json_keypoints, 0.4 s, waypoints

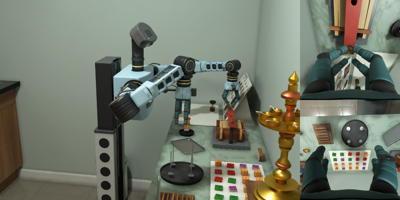R 319 -328 294, 0 0 -100, 0 100 0, 112, tips 19 -66 131, 19 66 131, -19 66 131, -19 -66 131. L 543 274 182, 0 0 -100, -99 -10 0, 10, tips 18 14 131, 19 -12 131, -19 -12 131, -19 12 131. Base. Camera 441 -1689 776, -18 94 -29, 98 19 0
{"right": {"points": [319.6, -328.0, 414.5, 319.3, -393.7, 294.4, 319.4, -262.0, 294.5], "thumb": [18.6, -65.9, 131.1], "index": [18.6, 65.7, 131.2], "middle": [-18.6, 65.7, 131.2], "ring": [-18.6, -65.7, 131.2]}, "left": {"points": [542.9, 274.0, 301.9, 527.7, 272.7, 182.0, 557.5, 275.7, 181.9], "thumb": [18.0, 13.7, 130.9], "index": [18.6, -12.4, 130.8], "middle": [-18.6, -12.5, 131.0], "ring": [-18.6, 12.5, 130.7]}, "base": [0.0, 0.0, 0.000]}

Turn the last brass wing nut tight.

{"right": {"points": [319.6, -328.0, 414.4, 319.3, -393.8, 294.4, 319.4, -262.1, 294.5]}, "left": {"points": [542.3, 273.6, 304.0, 536.6, 260.4, 184.0, 547.7, 287.6, 184.1], "thumb": [18.7, 13.1, 131.3], "index": [18.6, -12.0, 130.8], "middle": [-18.6, -12.7, 131.1], "ring": [-18.6, 11.9, 130.7]}}
